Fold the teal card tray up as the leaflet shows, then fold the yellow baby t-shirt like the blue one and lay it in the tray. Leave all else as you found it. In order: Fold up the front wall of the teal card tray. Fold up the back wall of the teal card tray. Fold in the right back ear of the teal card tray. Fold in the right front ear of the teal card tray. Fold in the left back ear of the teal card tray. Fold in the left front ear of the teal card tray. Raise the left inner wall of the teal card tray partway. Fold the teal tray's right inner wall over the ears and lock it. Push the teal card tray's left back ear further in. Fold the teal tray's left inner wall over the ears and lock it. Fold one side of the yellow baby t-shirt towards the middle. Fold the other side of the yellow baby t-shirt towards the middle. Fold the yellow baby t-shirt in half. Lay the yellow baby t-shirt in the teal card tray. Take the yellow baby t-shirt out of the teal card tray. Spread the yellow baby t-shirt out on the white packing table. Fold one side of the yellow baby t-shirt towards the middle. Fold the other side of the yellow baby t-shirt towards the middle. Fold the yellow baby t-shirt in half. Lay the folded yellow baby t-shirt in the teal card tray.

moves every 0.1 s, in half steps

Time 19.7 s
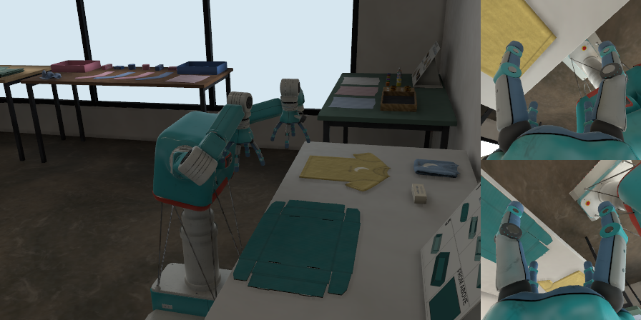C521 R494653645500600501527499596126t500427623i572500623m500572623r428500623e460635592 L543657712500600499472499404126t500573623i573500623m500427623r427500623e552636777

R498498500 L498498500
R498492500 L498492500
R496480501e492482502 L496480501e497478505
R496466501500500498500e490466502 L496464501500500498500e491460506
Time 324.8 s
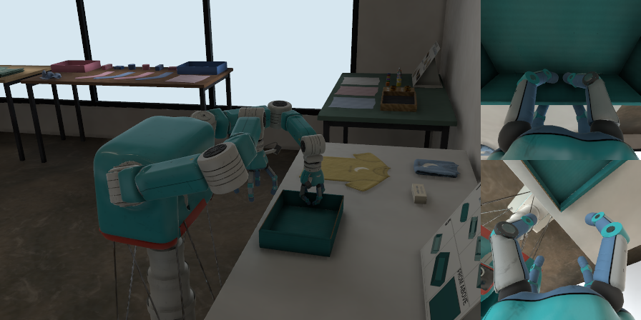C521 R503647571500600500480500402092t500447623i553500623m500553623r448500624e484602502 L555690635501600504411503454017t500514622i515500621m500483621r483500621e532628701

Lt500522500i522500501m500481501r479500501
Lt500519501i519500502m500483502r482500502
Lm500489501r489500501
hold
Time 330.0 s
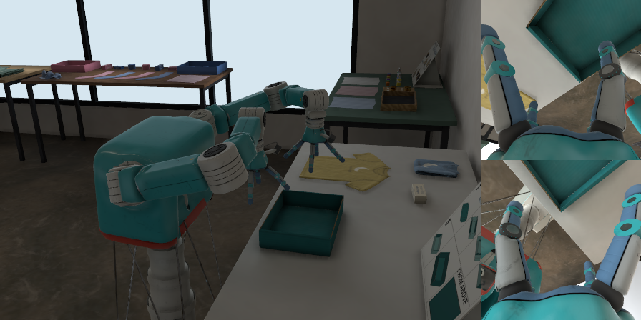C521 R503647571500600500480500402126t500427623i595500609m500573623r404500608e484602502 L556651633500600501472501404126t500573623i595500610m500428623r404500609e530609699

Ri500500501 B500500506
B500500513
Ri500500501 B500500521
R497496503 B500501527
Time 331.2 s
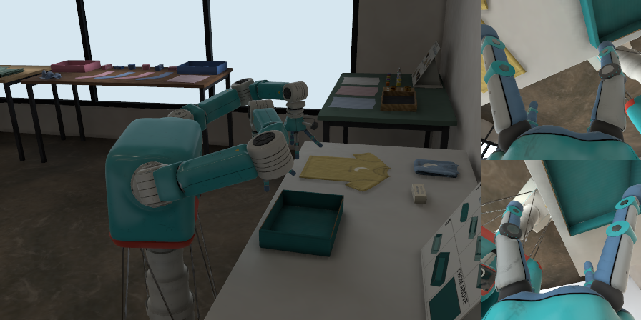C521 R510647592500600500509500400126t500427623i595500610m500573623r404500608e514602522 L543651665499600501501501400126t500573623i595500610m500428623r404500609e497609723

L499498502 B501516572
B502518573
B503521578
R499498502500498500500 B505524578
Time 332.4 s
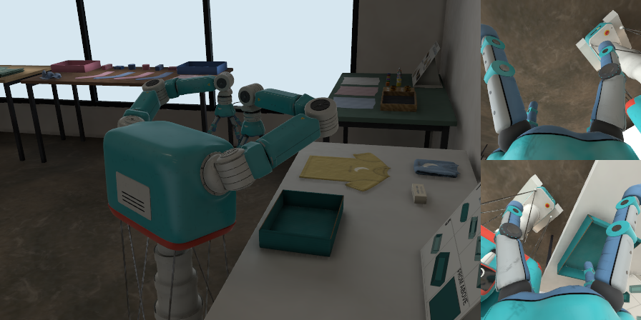C521 R504647649500600500577500436126t500427623i595500610m500573623r404500608e555602599 L476651725499600500571501429126t500573623i595500610m500428623r404500609e405609734

B502551557
B501553553
B501556549
B501559545
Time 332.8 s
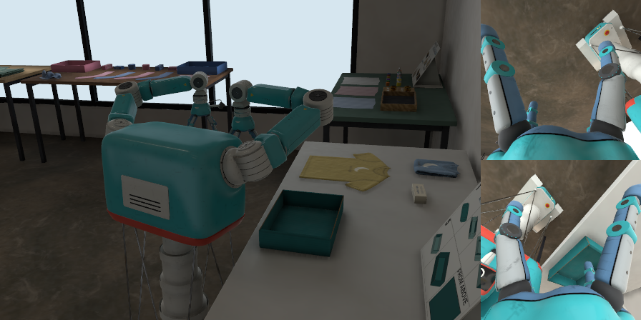C521 R496647663500600500588500453126t500427623i595500610m500573623r404500608e557602627 L454651731499600500583501445126t500573623i595500610m500428623r404500609e380609726

B501561541
B500564537
B499566531
B499568525
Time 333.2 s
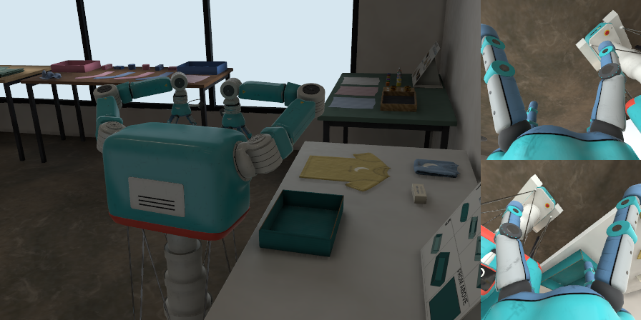C521 R487647676500600500596500471126t500427623i595500610m500573623r404500608e554602650 L431651734499600500593501463126t500573623i595500610m500428623r404500609e363609715

B498570520
B498572515
R500498498500502500500 B498573509
L500496500 B497575503
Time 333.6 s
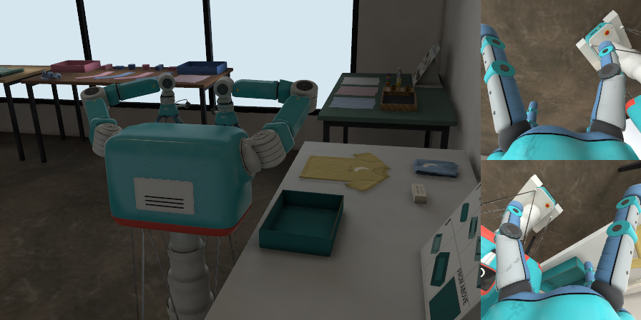C521 R481647682500600500598500481126t500427623i595500610m500573623r404500608e550602663 L420651734499600500596501472126t500573623i595500610m500428623r404500609e353609708

B496576500
B495574516
R495496497
B503574522
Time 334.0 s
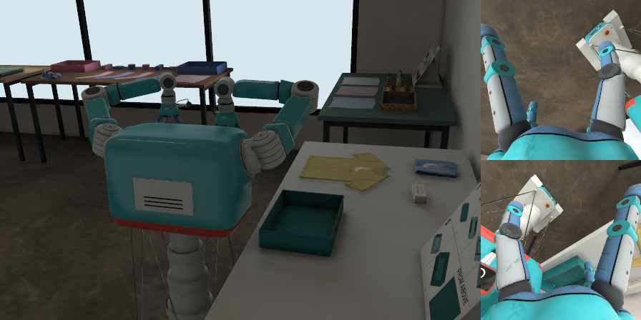C521 R480647681500600500598500481126t500427623i595500610m500573623r404500608e549602663 L418651733499600500596501473126t500573623i595500610m500428623r404500609e353609707

B514575499
B525575481
B533574478
B541573478
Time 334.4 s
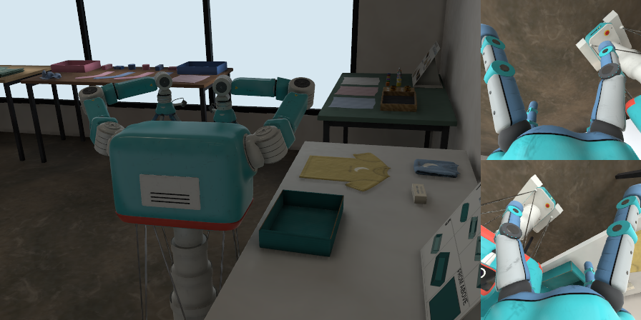C521 R480647692500600500599500485126t500427623i595500610m500573623r404500608e550602676 L416651742499600500597501477126t500573623i595500610m500428623r404500609e351609713

L500498500 B549573478
R502498501 B557572477
B563570477
B568569477
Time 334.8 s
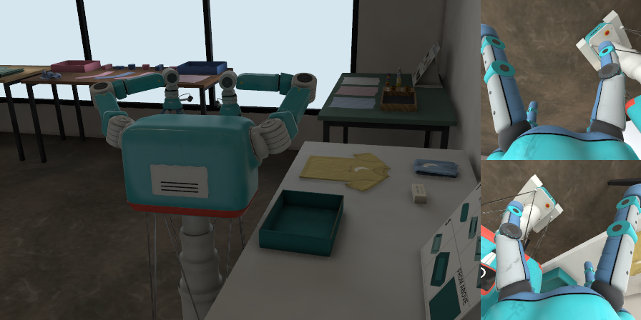C521 R485647714500600500599500485126t500427623i595500610m500573623r404500608e555602698 L422651764499600500597501477126t500573623i595500610m500428623r404500609e357609735

B572568477
B573567477
B574566477
B572565477
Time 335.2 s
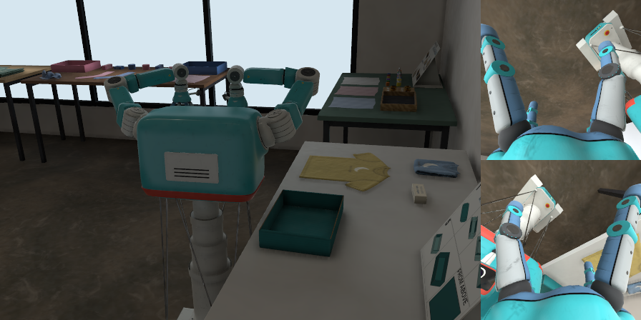C521 R492647742500600500599500485126t500427623i595500610m500573623r404500608e562602727 L429651792499600500597501477126t500573623i595500610m500428623r404500609e364609763

B569563477
B565562477
B559562477
B553561476
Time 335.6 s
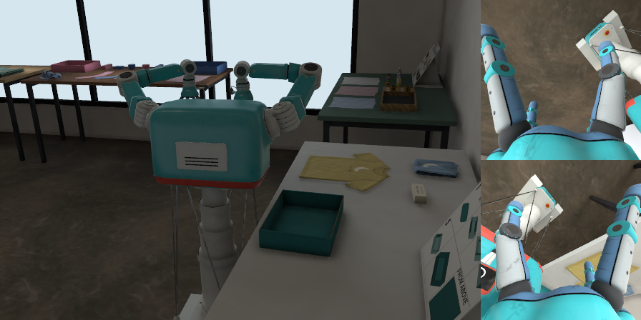C521 R499647768500600500599500485126t500427623i595500610m500573623r404500608e569602752 L435651818499600499597501477126t500573623i595500610m500428623r404500609e370609789

B545560476
B537560476
B527559476
R501498496 L501496496 B517559476
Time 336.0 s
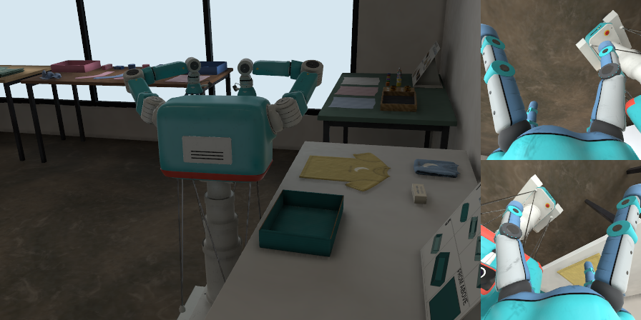C521 R502647782500600500599500485126t500427623i595500610m500573623r404500608e572602766 L439651832499600499597501477126t500573623i595500610m500428623r404500609e374609803

B509559475
B505559471
B503558478
L498498500 B503556490
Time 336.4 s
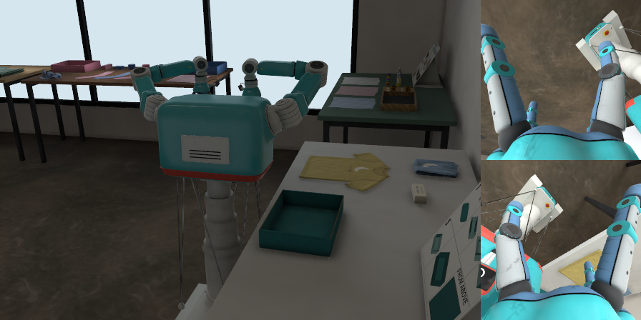C521 R507647781500600500598500479126t500427623i595500610m500573623r404500608e576602761 L447651835499600500596501471126t500573623i595500610m500428623r404500609e380609810

R494496500 B505556481
B507556465
L503496497 B507556447
R501498498 B507555433
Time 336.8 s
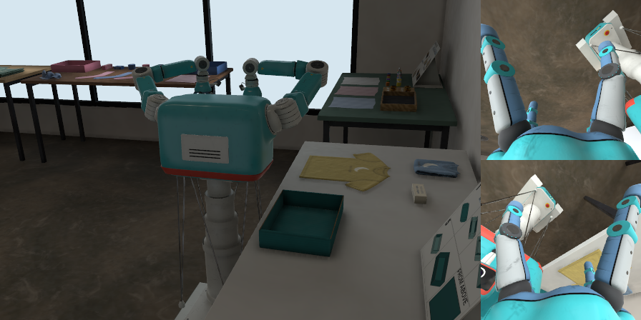C521 R510647781500600500597500475126t500427623i595500610m500573623r404500608e578602759 L452651838499600500594501467126t500573623i595500610m500428623r404500609e384609816

B506553433
R500498498 L500498500 B506551432
B506549423
B507547417
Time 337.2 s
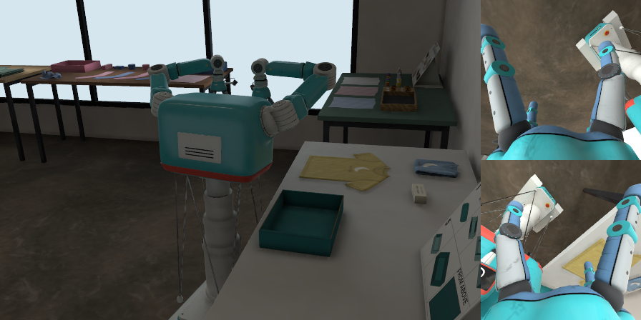C521 R519647777500600500592500461126t500427623i595500610m500573623r404500608e584602745 L470651841499600500589501454126t500573623i595500610m500428623r404500609e401609829

B507545408
B506542402
R501498498 L501496498 B504539399
B504535402
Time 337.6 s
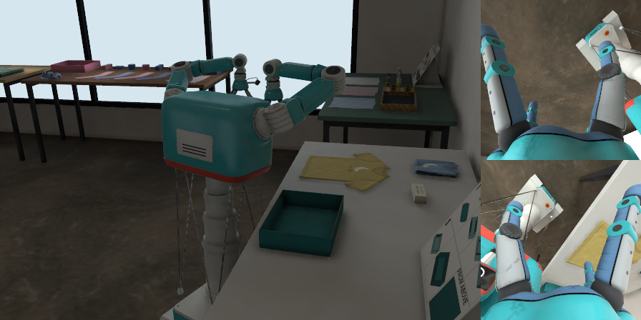C521 R533647768500600500581500441126t500427623i595500610m500573623r404500608e588602722 L500651841499600500576501435126t500573623i595500610m500428623r404500609e429609845

B505531407
B507528406
L500498500500502500500 B508525398
R501498498 L503498497 B509522393
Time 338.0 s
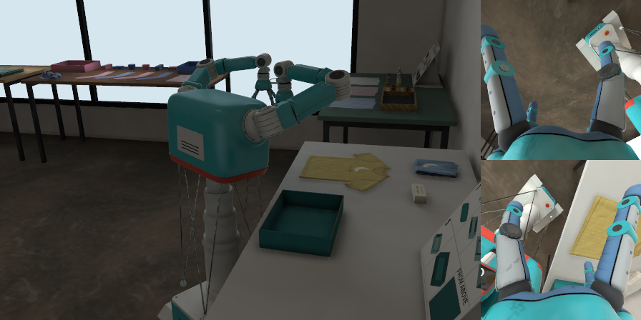C521 R542647758500600500569500427126t500427623i595500610m500573623r404500608e588602698 L523651836499600500562501422126t500573623i595500610m500428623r404500609e460609854

B509519395
B510515398
B510511400
B511508402
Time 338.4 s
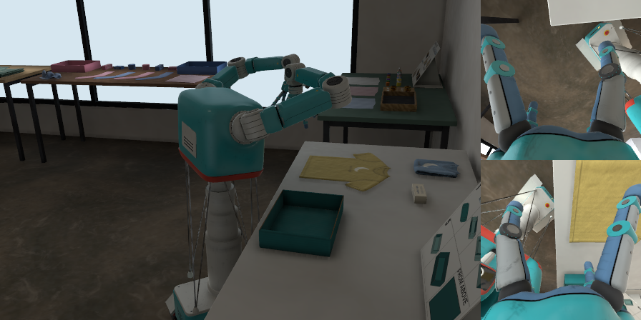C521 R553647738500600500544500410126t500427623i595500610m500573623r404500608e580602672 L559651819499600501536501407126t500573623i595500610m500428623r404500609e499609856

B512505406
B513502410
B513499414
B513496419
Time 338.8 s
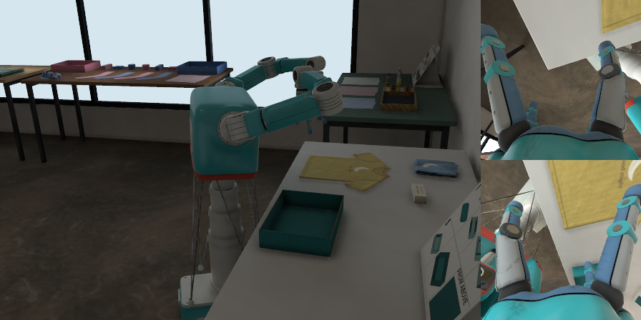C521 R558647723500600500523500403126t500427623i595500610m500573623r404500608e568602649 L581651800499600501514501401126t500573623i595500610m500428623r404500609e535609848

B513493426
L498498500 B512490434
B511487443
B511485452
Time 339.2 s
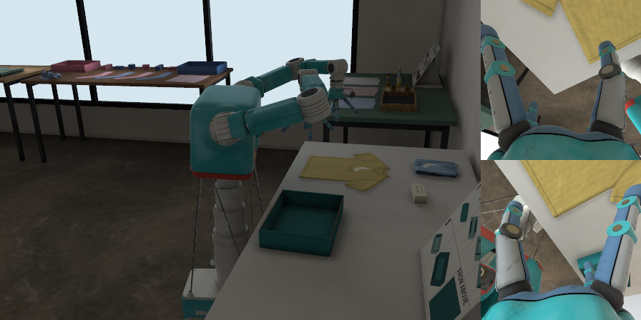C521 R560647703500600500496500400126t500427623i595500610m500573623r404500608e552602632 L603651772499600501487501401126t500573623i595500610m500428623r404500609e568609833

B509482463
L500498502500498500500 B507481471
B506479475
B504477478
